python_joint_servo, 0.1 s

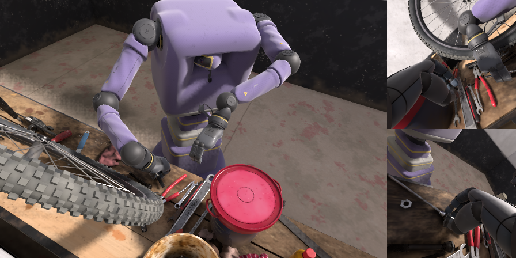R joints 52 42 -36 77 84 -95 -81, 511 -319 20, 1 -11 -99, -19 98 -11, 10, tips 17 27 106, 26 52 106, 7 52 106. L joints 99 -5 -104 73 48 -35 60, 564 -191 142, 22 -23 -95, -65 69 -32, 7, tips 17 -26 106, 26 -49 107, 7 -49 107. Torso joints 292. Camera 1004 -402 757, -65 27 -71, 32 94 7
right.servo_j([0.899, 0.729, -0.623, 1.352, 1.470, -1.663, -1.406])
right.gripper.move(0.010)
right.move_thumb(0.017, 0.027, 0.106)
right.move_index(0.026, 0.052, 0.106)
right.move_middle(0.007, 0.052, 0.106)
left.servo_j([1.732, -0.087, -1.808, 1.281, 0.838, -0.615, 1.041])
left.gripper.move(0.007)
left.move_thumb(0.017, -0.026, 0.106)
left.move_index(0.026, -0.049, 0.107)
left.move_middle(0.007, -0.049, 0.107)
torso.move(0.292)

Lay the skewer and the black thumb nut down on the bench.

right.servo_j([0.894, 0.724, -0.626, 1.340, 1.464, -1.654, -1.416])
right.gripper.move(0.000)
right.move_thumb(0.020, 0.061, 0.089)
right.move_index(0.026, 0.027, 0.091)
right.move_middle(0.007, 0.037, 0.099)
left.gripper.move(0.000)
left.move_thumb(0.016, -0.036, 0.103)
left.move_index(0.026, -0.043, 0.104)
left.move_middle(0.007, -0.046, 0.105)
